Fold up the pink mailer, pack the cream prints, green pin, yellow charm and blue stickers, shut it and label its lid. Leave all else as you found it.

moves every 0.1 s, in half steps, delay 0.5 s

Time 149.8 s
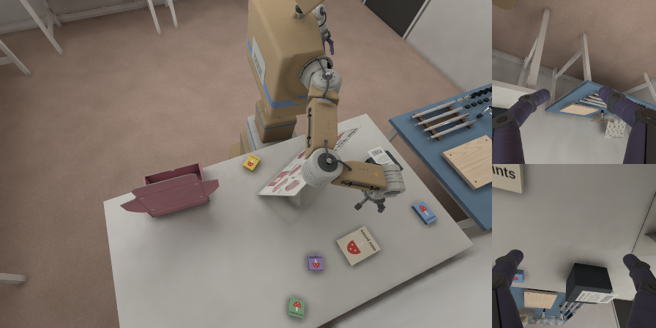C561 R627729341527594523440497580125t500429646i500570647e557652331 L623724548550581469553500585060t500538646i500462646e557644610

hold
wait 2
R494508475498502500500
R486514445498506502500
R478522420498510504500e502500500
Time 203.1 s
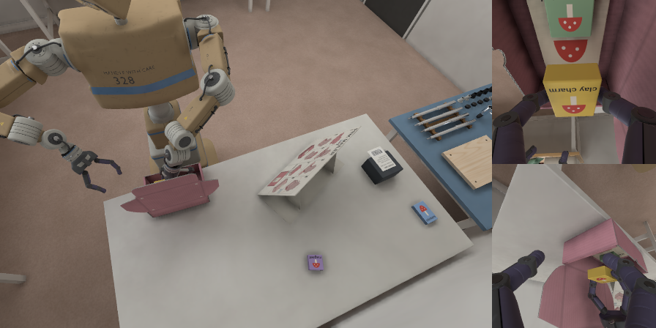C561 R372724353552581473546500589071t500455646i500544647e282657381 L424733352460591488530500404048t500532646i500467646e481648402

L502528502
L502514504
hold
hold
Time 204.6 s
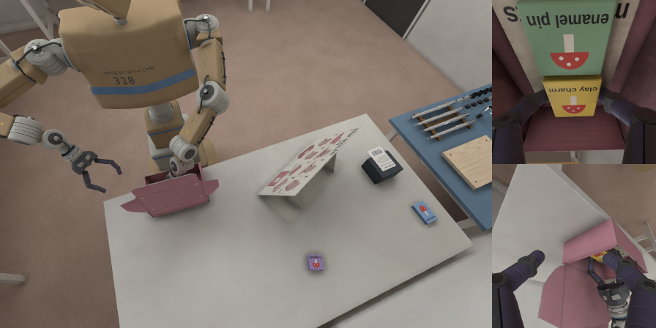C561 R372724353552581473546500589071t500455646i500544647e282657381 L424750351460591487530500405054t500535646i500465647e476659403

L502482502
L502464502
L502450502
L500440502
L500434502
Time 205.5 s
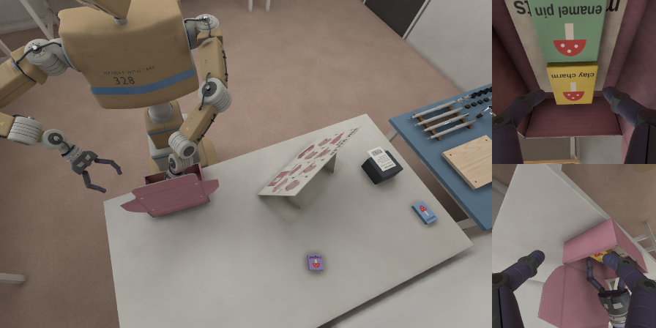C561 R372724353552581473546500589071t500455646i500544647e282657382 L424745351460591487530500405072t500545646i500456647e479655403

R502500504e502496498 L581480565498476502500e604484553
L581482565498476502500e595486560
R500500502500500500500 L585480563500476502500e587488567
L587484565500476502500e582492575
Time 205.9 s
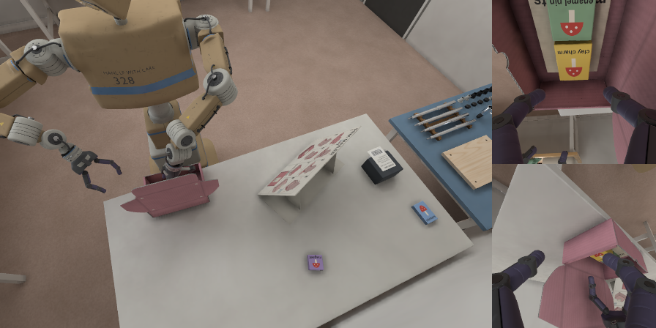C561 R372724353552581473546500589071t500455646i500544647e282657381 L427730353460591485532499405072t500545646i500456647e487646404

L583482561500476502500e576488580
L585482561500476502500e567488586
L585482559500476502500
L585482559498476502500
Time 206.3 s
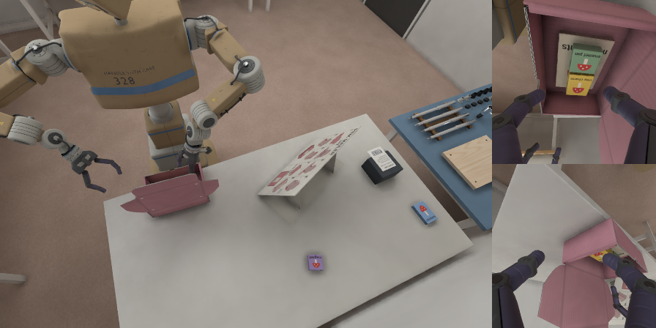C561 R372724353552581472546500589071t500455646i500544647e282657381 L444725366463590476550497413072t500545646i500456647e510642415

L585482559498476502500
L585482559500476500500
L585482559500476500500
L584482557498478502500
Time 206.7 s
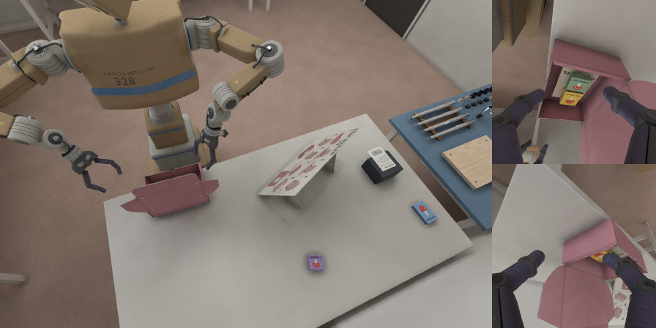C561 R372724353552581473546500589071t500455646i500544647e282657381 L463721379467589469565497424072t500545646i500456647e527640432

L584482557498478502500
L586482557498476502500
L584482557500476500500
L584482557500476500500
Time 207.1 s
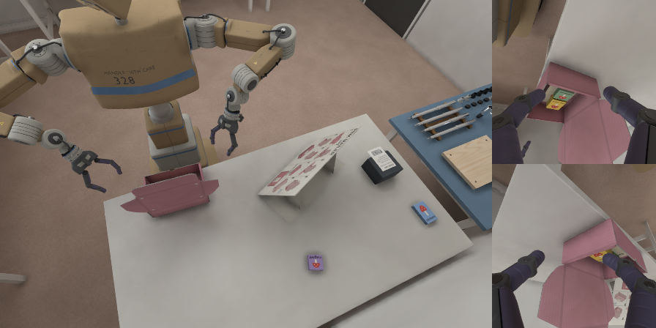C561 R372724353552581473546500589071t500455646i500544647e282657381 L482716392472588461578497437072t500545646i500456647e538640456

L586480557498476500500e471532590
L585480559498476500500e467536582
L582482557498476502500e469534564
L585482559498474502500e467514562
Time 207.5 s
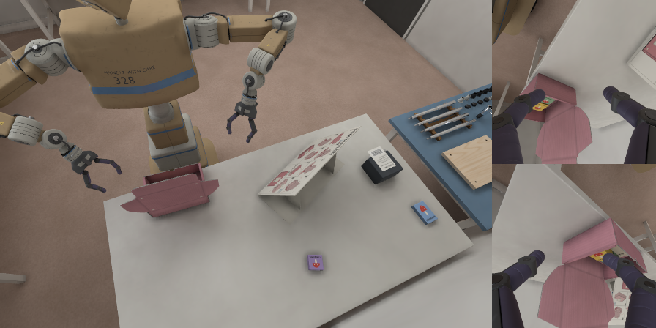C561 R372724353552581473546500589071t500455646i500544647e282657381 L501712404478586455588497452072t500545646i500456647e540644483

L583482559498476502500e470492554
L585480559500476500500e472474546
L587480559498474500500e475468542
L586480557498474500500e477466534
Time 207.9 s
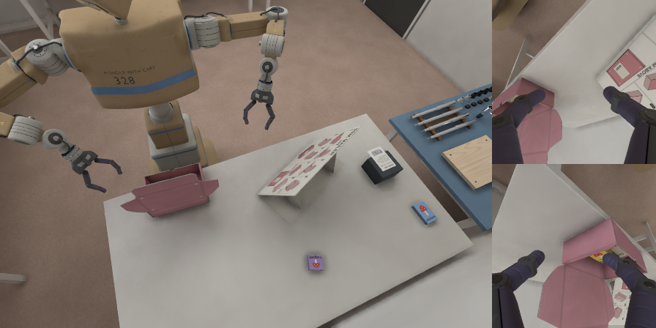C561 R372724353552581473546500589071t500455646i500544647e282657381 L520707416486586450595497469072t500545646i500456647e534651503

L584480557498476500500e482472525
L576482552498478500500
L568486548498480500500
L553490538498484500500
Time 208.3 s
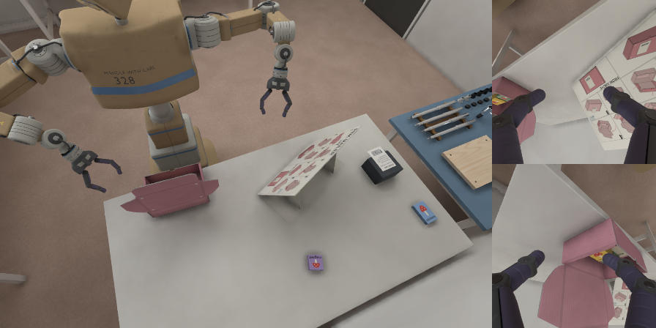C561 R372724353552581473546500589071t500455646i500544647e282657381 L538703428494584447599499486072t500545646i500456647e527650516

L538492527500488500500e498482504
L521496514e500482502
Le500492502
hold
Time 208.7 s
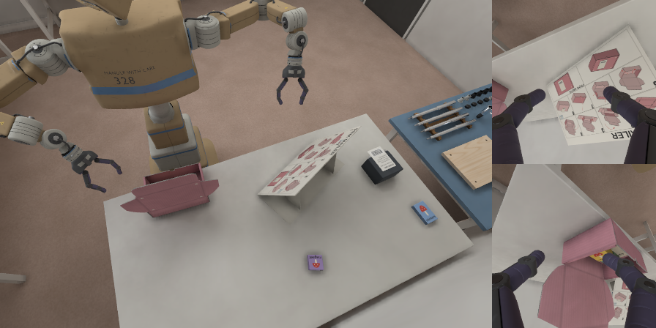C561 R372724353552581473546500589071t500455646i500544647e282657381 L557698440502583445600500504072t500545646i500456647e523645521

hold
hold
hold
L498500500
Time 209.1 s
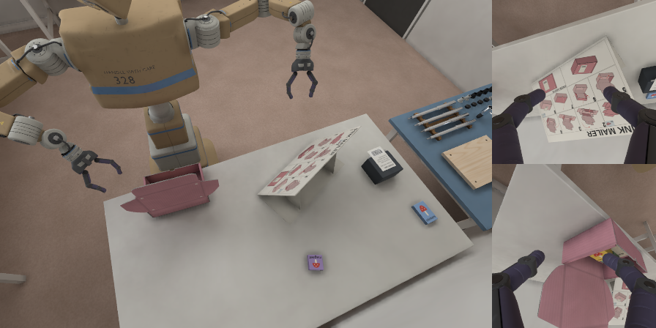C561 R372724353552581473546500589071t500455646i500544647e282657381 L566696446507583445599500513072t500545646i500456647e522642522

L496500500
L496502500
hold
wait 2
B499502498
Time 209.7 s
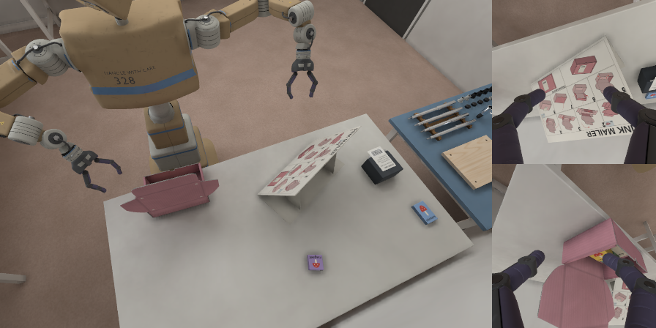C561 R372724353552581473546500589071t500455646i500544647e282657381 L566696446507583445599500513072t500545646i500456647e522642522

B498506496
B498511493
B497515491
B495520489
B494524486
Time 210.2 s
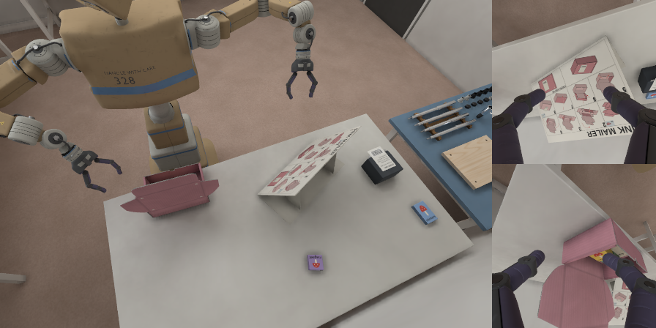C561 R372724353552581473546500589071t500455646i500544647e282657381 L565696446507583445599500513072t500545646i500456647e522642522

B494528483
B493533480
B492536478
B491540476
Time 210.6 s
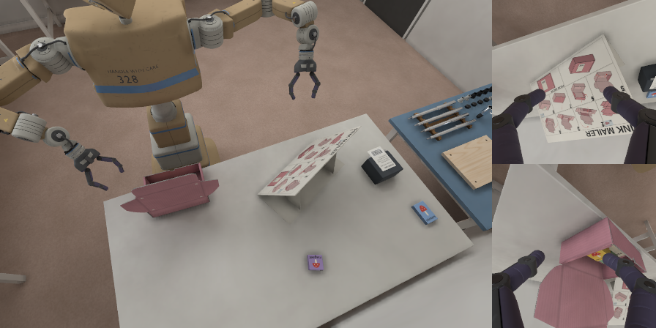C561 R374724356552581472548500588071t500455646i500544647e285657386 L569696445506583445599500511072t500545646i500456647e527642522

B491543475
B490546473
B489549471
B489551469
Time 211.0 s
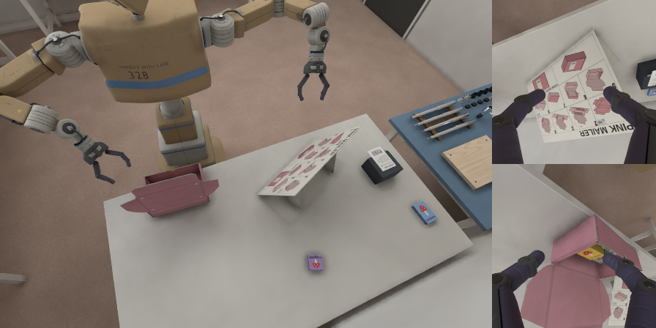C561 R379724363550581469552500585071t500455646i500544647e292657398 L579696442503583445600500506072t500545646i500456647e541642521

B489554468
B489556467
B488557466
B488558465
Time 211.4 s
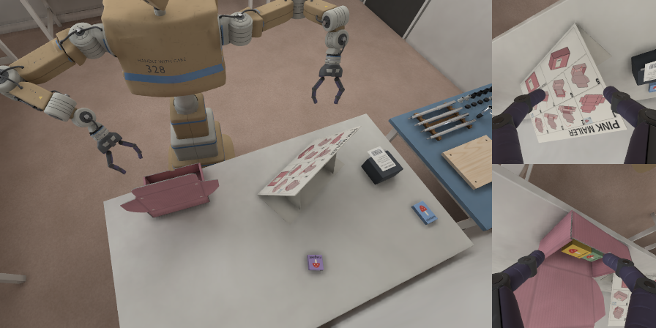C561 R389724374548581465559500581071t500455646i500544647e304657415 L594696438499583444600500498072t500545646i500456647e562642519

B488560464
B487562463
B487560465
B487561464
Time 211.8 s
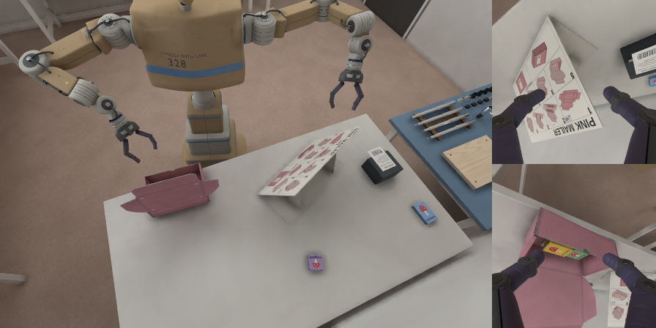C561 R402724387544581461566500575071t500455646i500544647e322657436 L612696430494583445599500488072t500545646i500456647e589642514

B488560464
B488559465
B488560464
B488557466
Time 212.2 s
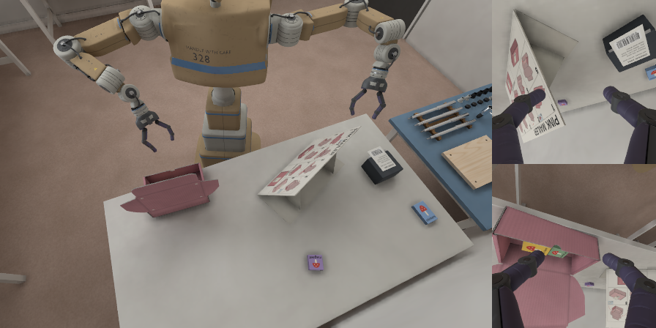C561 R418724400539581456574500567071t500455646i500544647e343657457 L632697419488583446597500478072t500545646i500456647e617642506

B488554468
B489554468
B489552469
B489548471
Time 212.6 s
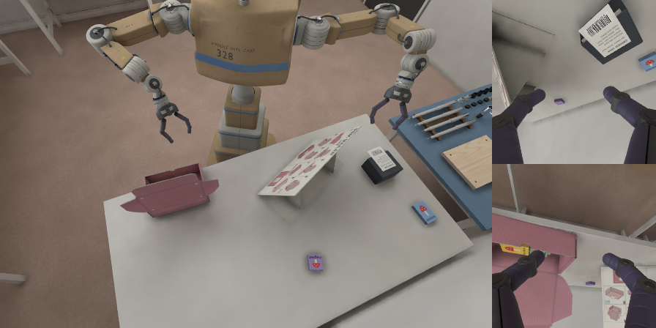C561 R435724410534581452581500559071t500455646i500544647e367657476 L649696407482583447594500467072t500545646i500456647e645642494

B490545473
B491542475
B492538478
B493534480
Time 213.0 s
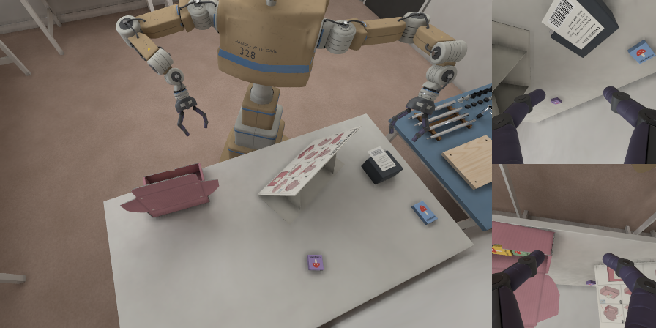C561 R452724419529581449586500550071t500455646i500544647e391657490 L665696393477583450591500458072t500545646i500456647e669642481

B493530482
B494527484
B495523486
B496518489
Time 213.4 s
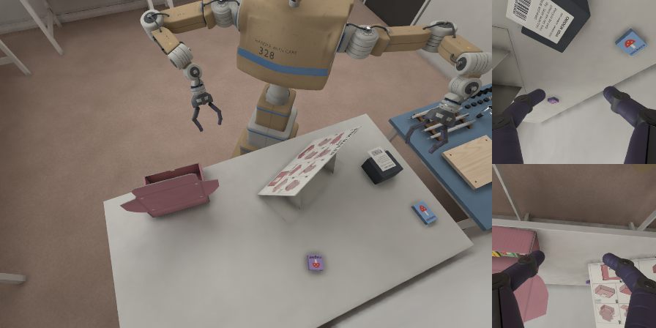C561 R466724424525581447590500543071t500455646i500544647e412657501 L677696381472583452587500450072t500545646i500456647e688642468

B497514492
R498502502 B498510494
hold
hold
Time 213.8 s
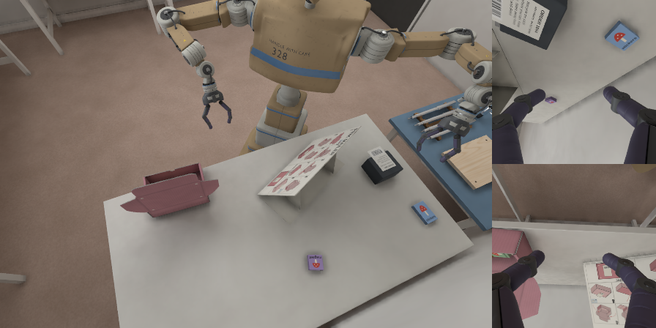C561 R476724427522581445593500538071t500455646i500544647e426657507 L684696372470583453584500446072t500545646i500456647e700642458

hold
hold
L502504500500498500500t500501500i500499500
L505520490500488500500t500503500i500497500
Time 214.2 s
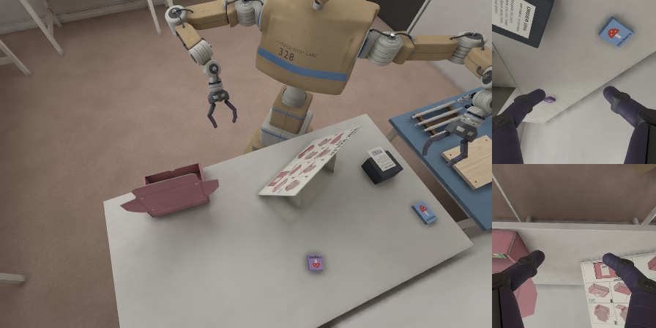C561 R481724428520581445594500535071t500455646i500544647e433657509 L687696368468583454582500443072t500545646i500456647e706642453

L508540481500476500500
L510550475500468500500
L512554473500466500500
L514556471500464498500i500499500
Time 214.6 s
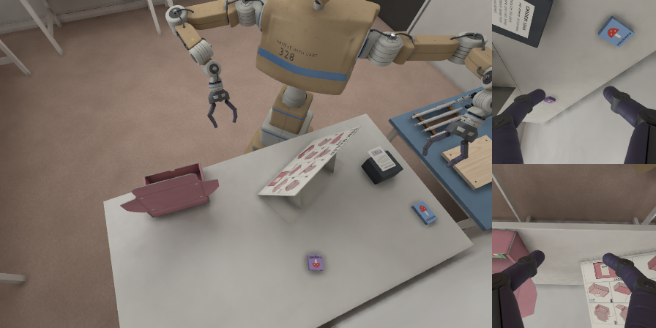C561 R481724428520581445594500535071t500455646i500544647e434657509 L687696368468583454582500443072t500545646i500456647e706642453

L514554471498464498500
L512556471498464500500
L512556471498462500500
L514556473500462498500
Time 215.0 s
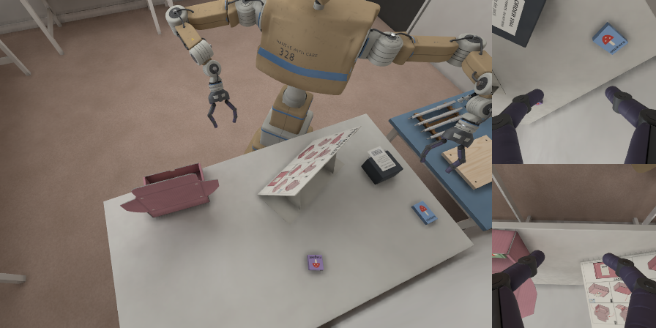C561 R481724428520581445594500535071t500455646i500544647e433657509 L689703363475583450590501456077t500547646i500454647e706644452

L514556473500464498500e493512459
L514556473498464500500e490514455
L512556471498464500500
L512556473498464498500
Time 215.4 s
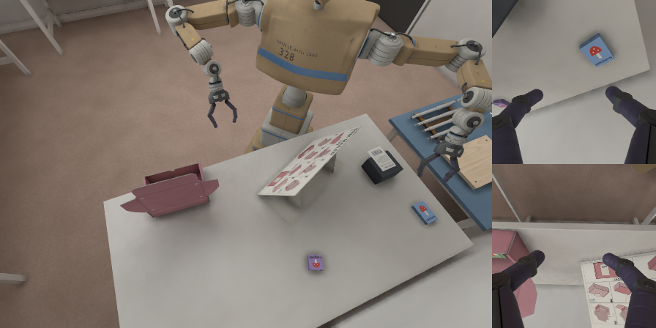C561 R481724428520581445594500535071t500455646i500544647e433657509 L692715357489583446598500481078t500547646i500453647e706646447

L514556473498464498500
L512550475498466500500
L510542479498472500500
L505524488498484498500
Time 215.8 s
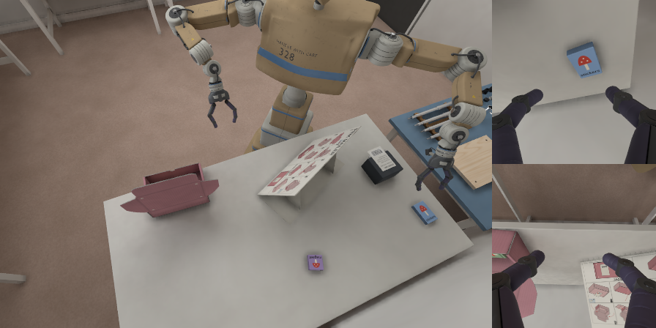C561 R481724428520581445594500535071t500455646i500544647e433657509 L695728350504584445600500508078t500547646i500453647e704649438

L502508498
hold
hold
L505518490
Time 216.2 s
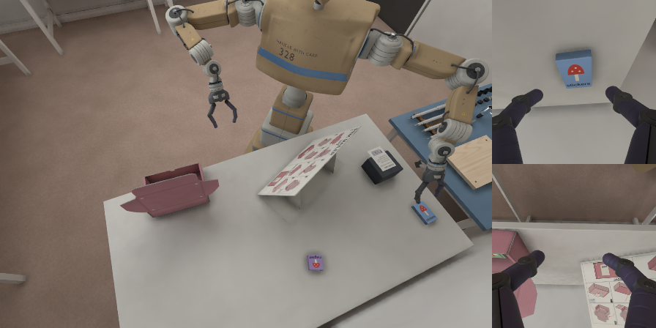C561 R481724428520581445594500535071t500455646i500544647e433657509 L698739344519583448594500534078t500547646i500453647e700649424

L510536481
L512544475500498500500
L512544475
L510536481500500500500e476524472
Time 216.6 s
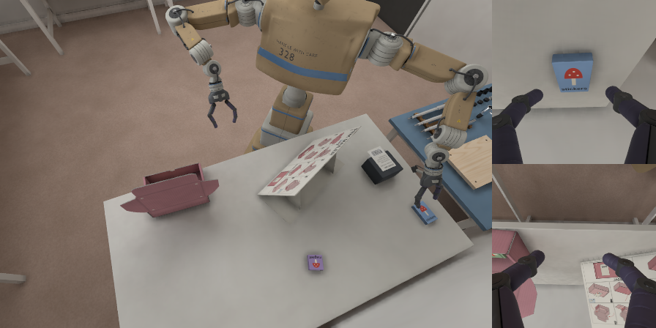C561 R481724428520581445594500535071t500455646i500544647e433657509 L699742342523583448591500541078t500547646i500453647e697650420

L507526487
L504516496
hold
hold
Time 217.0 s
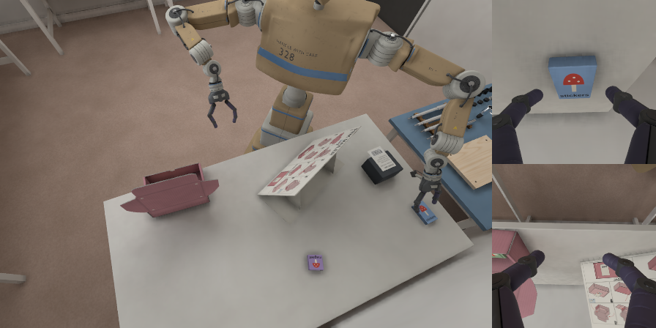C561 R481724428520581445594500535071t500455646i500544647e433657509 L701749338523583449591500541078t500547646i500453647e693651413

hold
hold
hold
L502500502
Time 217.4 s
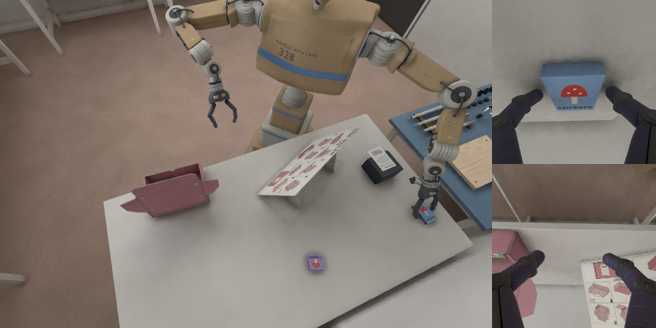C561 R481724428520581445594500535071t500455646i500544647e433657509 L703755334523583449591500541078t500547646i500453647e689655408

hold
L502500502
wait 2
Lt500495500i500505500
hold
Li500505500
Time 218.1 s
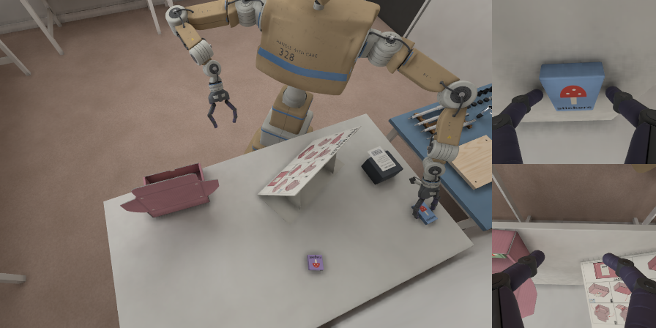C561 R481724428520581445594500535071t500455646i500544647e433657509 L703755335523583449591500541078t500547646i500453647e689655408

Lt500496500i500505500
Lt500496500i500505500
Lt500495500i500505500
Lt500495500i500505500
Lt500495500i500505500
Lt500495500i500505500
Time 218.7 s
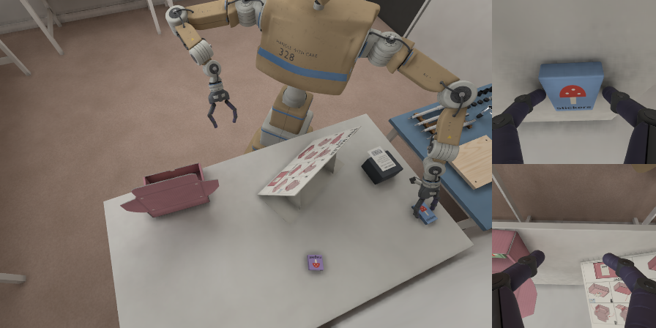C561 R481724428520581445594500535071t500455646i500544647e433657509 L703755335523583449591500541069t500543646i500457647e689655408

Lt500499500i500501500
Lt500493499i500511498
Lt500486497i500521495
Lt500481495i500528492
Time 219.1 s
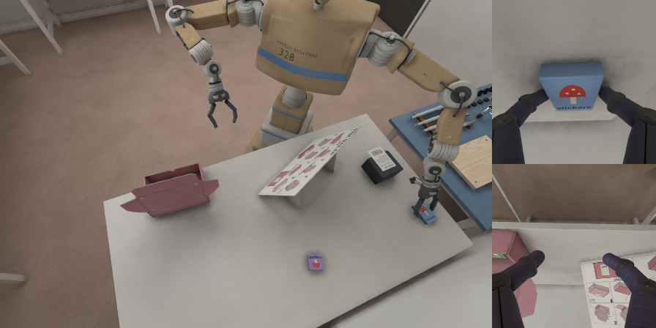C561 R481724428520581445594500535071t500455646i500544647e433657509 L703755335523583449591500541059t500538646i500463647e689655408

Li500526493
L500496502t500481495i500528492
L500480502
L500462502
L500450500
L500446504500502500500
L496450520500514500500
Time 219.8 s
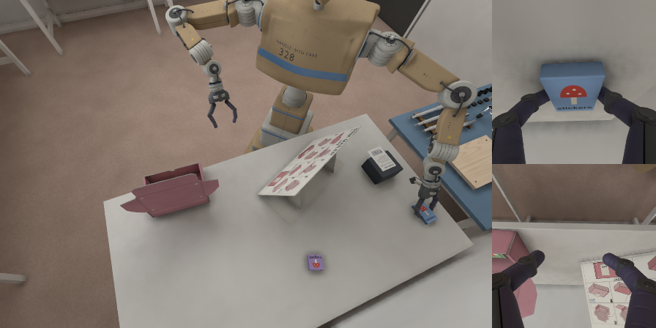C561 R481724428520581445594500535071t500455646i500544647e433657509 L703755335523583449591500541052t500534646i500466646e689655408

L495450536500528500500
L494450546502536500500
L492452546502536502500
L490450545500536502500
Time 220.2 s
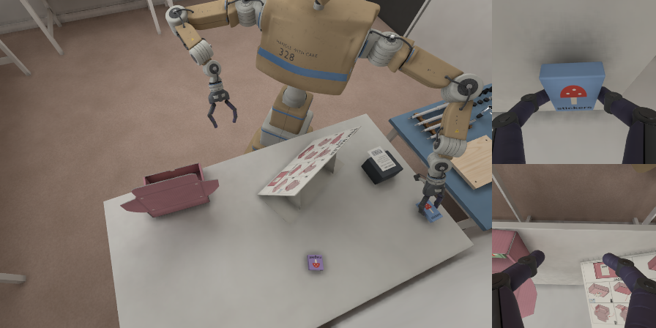C561 R481724428520581445594500535071t500455646i500544647e433657509 L703746335523583449591500541052t500534646i500466646e692652412

L492452546500536500500
L492452546500538500500
L492450548500538502500e511494561
L492452548502536502500
